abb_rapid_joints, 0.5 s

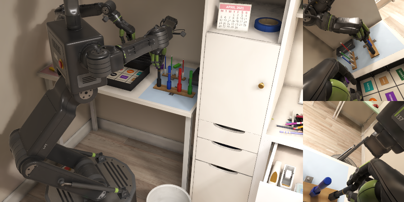R joints 93 -9 -105 43 -56 114 34, 457 17 140, 0 -1 -100, -94 -33 0, 6, tips 14 36 124, 24 57 125, 6 56 124, -10 42 57, -22 41 52. L joints 56 75 -45 132 86 -67 10, 376 222 193, 0 -1 -100, -71 70 -1, 7, tips 15 -31 125, 15 -63 125, 6 -43 75, -10 -40 66, -22 -39 60. Torso joints 351. Base. Camera -402 -1419 1006, 41 73 -55, 87 -49 0
T_ROB_R: MoveAbsJ [93.3,-9.4,-104.9,42.6,-56.3,113.6,34.4], vmax, fine, tool0;
T_ROB_R: g_MoveTo 6.1;
T_ROB_R: Set_thumb [14.4,35.6,123.6];
T_ROB_R: Set_index [23.5,57.3,125.3];
T_ROB_R: Set_middle [5.9,56.2,124.5];
T_ROB_R: Set_ring [-9.9,41.8,56.6];
T_ROB_R: Set_little [-22.0,41.4,51.6];
T_ROB_L: MoveAbsJ [55.7,75.1,-45.1,131.9,85.8,-67.2,9.6], vmax, fine, tool0;
T_ROB_L: g_MoveTo 7.4;
T_ROB_L: Set_thumb [15.1,-31.0,124.6];
T_ROB_L: Set_index [15.2,-63.2,125.3];
T_ROB_L: Set_middle [6.5,-43.5,74.6];
T_ROB_L: Set_ring [-9.7,-40.4,66.4];
T_ROB_L: Set_little [-21.6,-39.4,59.9];
Set_torso [351.2];
Set_base [0.0,0.0,0.0];

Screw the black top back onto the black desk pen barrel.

T_ROB_R: MoveAbsJ [92.8,14.1,-99.5,69.3,-46.9,76.8,95.4], vmax, fine, tool0;
T_ROB_R: g_MoveTo 0.0;
T_ROB_R: Set_thumb [16.6,51.9,117.7];
T_ROB_R: Set_index [21.7,48.4,122.1];
T_ROB_R: Set_middle [6.1,49.5,121.3];
T_ROB_R: Set_ring [-9.9,42.8,55.6];
T_ROB_R: Set_little [-21.4,40.7,52.2];
T_ROB_L: MoveAbsJ [55.6,75.4,-45.0,131.9,86.0,-67.0,9.4], vmax, fine, tool0;
T_ROB_L: g_MoveTo 7.7;
T_ROB_L: Set_thumb [14.4,-30.6,124.7];
T_ROB_L: Set_index [14.8,-63.5,125.4];
T_ROB_L: Set_middle [6.4,-43.5,74.9];
T_ROB_L: Set_ring [-9.7,-40.5,66.7];
T_ROB_L: Set_little [-20.5,-39.4,59.5];
Set_base [0.1,0.1,0.0];
